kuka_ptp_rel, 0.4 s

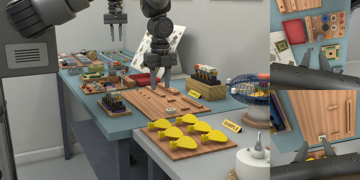R joints 114 14 -127 111 -53 12 -90, 482 -132 959, 0 1 -100, 100 6 0, 42. L joints 132 47 -126 120 -74 22 -131, 450 350 1074, 0 0 -100, -95 31 0, 24. Torso joints 748. Base. Camera 69 -1175 1274, 28 92 -28, 95 -30 -3

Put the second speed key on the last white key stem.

R: PTP_REL {A1 -5.72, A2 1.62, A3 -0.67, A4 -5.66, A5 -1.05, A6 -2.44, A7 -6.96}
L: PTP_REL {A1 0.05, A2 0.15, A3 -0.02, A4 0.13, A5 -0.01, A6 -0.06, A7 -0.01}
